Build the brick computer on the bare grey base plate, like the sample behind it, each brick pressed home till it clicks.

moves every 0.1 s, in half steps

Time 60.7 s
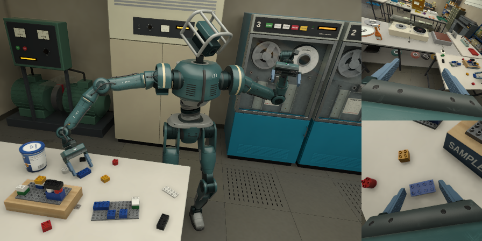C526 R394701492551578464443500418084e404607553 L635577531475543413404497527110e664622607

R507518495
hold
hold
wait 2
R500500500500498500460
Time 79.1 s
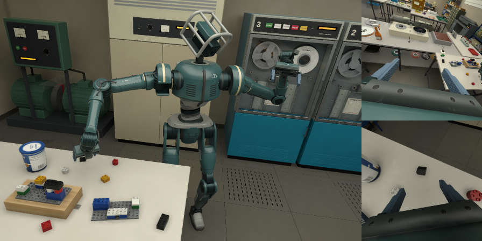C526 R390688507465580549581500558087e407606545 L635577531474543413404497527110e664622607

R476500539500538500500
R476502539500538500500
R476506539498538500500
R478512534498532500500
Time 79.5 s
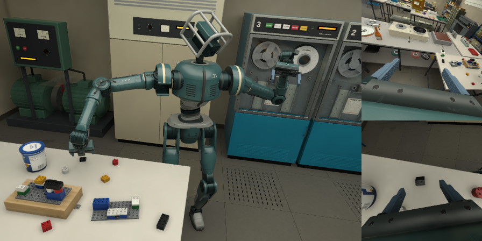C526 R385689515480580557595500533087e406606548 L635577531474543413404497527110e664622607

R479516530500526500500
R487512519500516500500
hold
hold
hold
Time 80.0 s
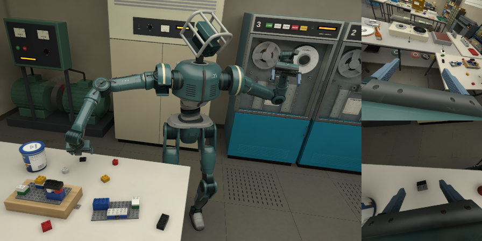C526 R382691520488580559598501520087e406606548 L635577531475543413404497527110e664622607

hold
R495530509500500498465
R491556518
R491554520
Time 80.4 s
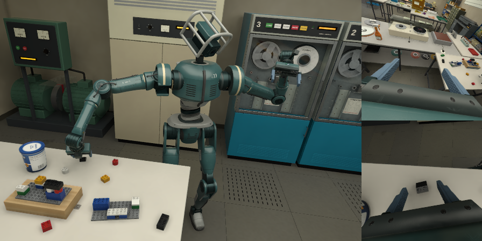C526 R381699522488580559598500520070e406608547 L635577531475543413404497527110e664622607

R495534515
R497518509
hold
hold
hold
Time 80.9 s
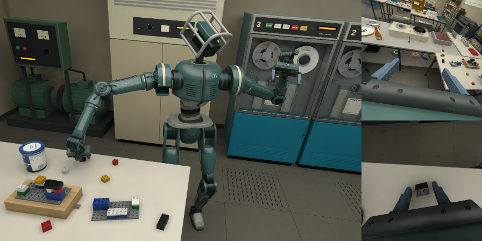C526 R380702524488580559598500520052e407610546 L635577531475543413404497527110e664622607

hold
R500500500500500502460
R500500500500500502460
R500500500500500500460
R500500500500500500460
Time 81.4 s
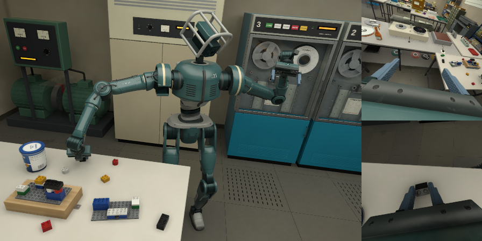C526 R380702524488580559598500520031e407610546 L635577531475543413404497527110e664622607

R500500500500500500466
hold
R503486495500498500500
R508462488500494500500
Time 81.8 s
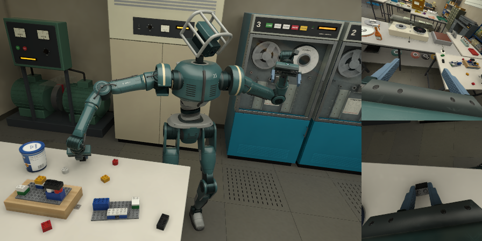C526 R381700523487580559598500521030e407609546 L635577531475543413404497527110e664622607

R513452479500484500500
R515460473502472500500
R518472466502464500500
R518480464500464500500
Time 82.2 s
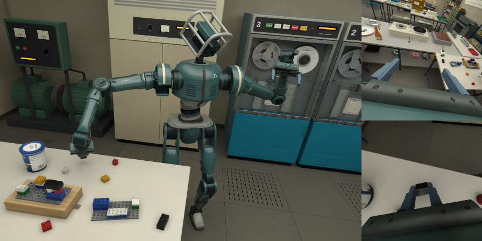C526 R384692517475580555591500541030e405606549 L635577531475543413404497527110e664622607

R520484462500464500500
R521488460500462500500
R523492459500462500500
R521492460500462500500
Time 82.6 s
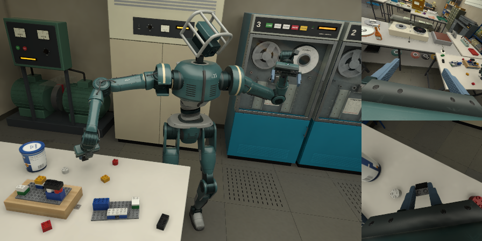C526 R388690509463580547578500562030e406606547 L635577531475543413404497527110e664622607

R523494459500462500500e505498483
R523494457500462500500
R523494457500462500500
R523496457502462500500
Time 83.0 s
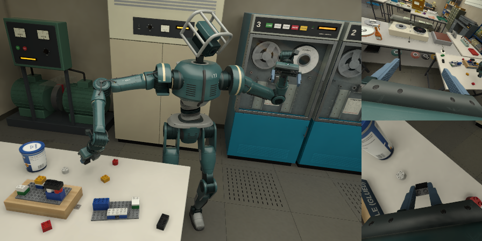C526 R394688499450580533555500584030e407605545 L635577531475543413404497527110e664622607

R525498457500462500500
R525498457500462500500
R525496457500462500500
R525498457500462500500
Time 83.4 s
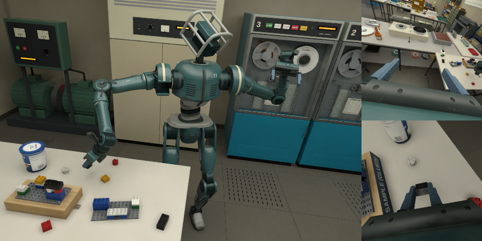C526 R399687490442580518529500596030e408606542 L635577531475543413404497527110e664622607

R526498455500462500500
R525498457500462500500
R525498457500462500500
R527498457500462500500
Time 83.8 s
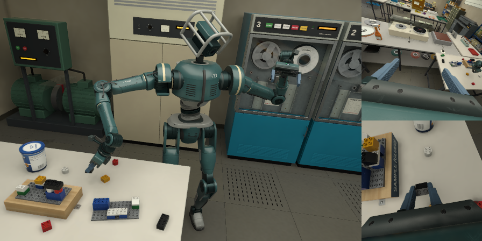C526 R404687482440580503505500600030e409607540 L635577531475543413404497527110e664622607

R528498454500462500500
R527500457500462500500
R527500459500462500500
R529500456500462500500
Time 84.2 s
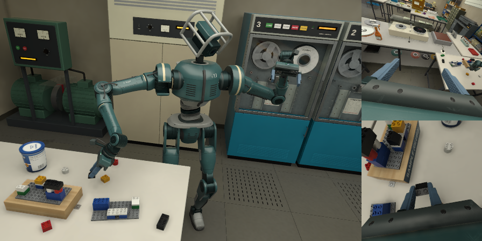C526 R411687471442580484473500596030e410608539 L635577531475543413404497527110e664622607

R529498456500462500500
R531498456500462498500
R531498456500462498500
R529498456500462500500
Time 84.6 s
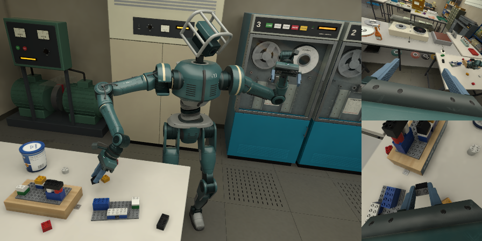C526 R417687463448580471451500587030e411608537 L635577531475543413404497527110e664622607

R529498458500462500500e503494493
R531498458498462500500e503494493
R531498458498462500500e505498491
R531500458500462500500
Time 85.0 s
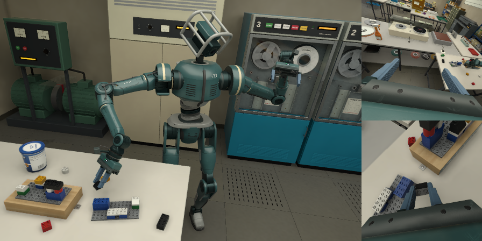C526 R424686453459580455426500567030e412608535 L635577531475543413404497527110e664622607

R531498458500462500500
R533498458500462500500
R531498460500462500500
R531498460500462500500
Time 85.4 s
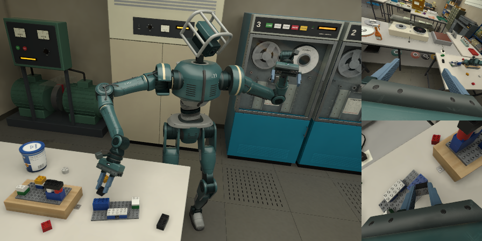C526 R430686445471580447412499547030e413608533 L635577531475543413404497527110e664622607

R531498460500462500500
R533498460500462498500
R533500460500462498500
R534502462500462500500
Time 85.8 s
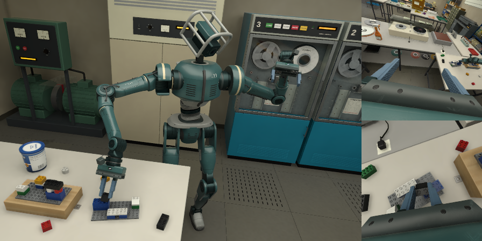C526 R438686436490580441401500517030e415609530 L635577531475543413404497527110e664622607

R532506462500462502500
R532510464500462500500
R527516469500466500500
R519522478498476500500e519504478
